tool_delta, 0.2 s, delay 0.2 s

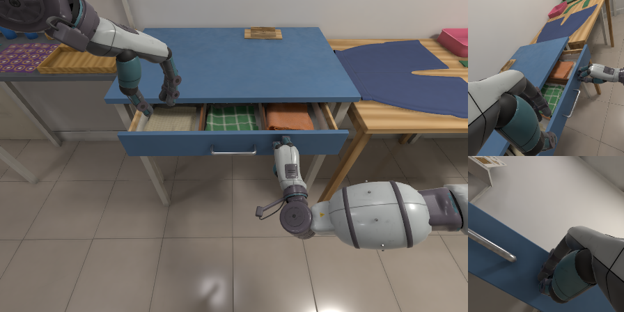R 142 560 497, -1 49 87, 0 -87 49, 0, tips 21 48 153, 30 62 154, 6 63 153. L -158 290 389, 0 100 0, -65 0 -76, 30, tips 21 -33 153, 30 -84 155, 6 -84 155. Base. Head 0 50. Camera 594, 0 77 64, 100 0 0

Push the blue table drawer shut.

R500544578500500500500t500502499i500501501m500501500 L500500500500500500501t500500500i500501500m500500500 B500500500 E500500
